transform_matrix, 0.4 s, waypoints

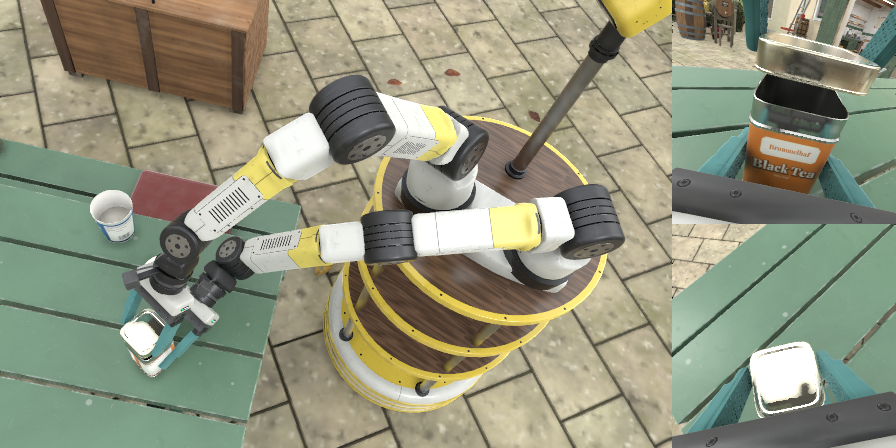R 706 -449 152, 49 -8 -87, -16 -99 0, 81. L 702 -447 42, 93 -14 -34, -15 -99 0, 73. Camera 912 -70 1244, -50 -17 -85, -54 83 16
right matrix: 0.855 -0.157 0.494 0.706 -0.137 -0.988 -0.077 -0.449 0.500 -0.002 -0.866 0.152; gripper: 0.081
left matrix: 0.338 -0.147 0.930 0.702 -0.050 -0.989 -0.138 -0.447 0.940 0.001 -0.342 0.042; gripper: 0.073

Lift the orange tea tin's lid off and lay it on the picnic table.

right matrix: 0.859 -0.148 0.491 0.706 -0.129 -0.989 -0.072 -0.457 0.496 -0.001 -0.868 0.152; gripper: 0.073
left matrix: 0.337 -0.155 0.929 0.701 -0.054 -0.988 -0.145 -0.448 0.940 -0.001 -0.342 0.042; gripper: 0.110
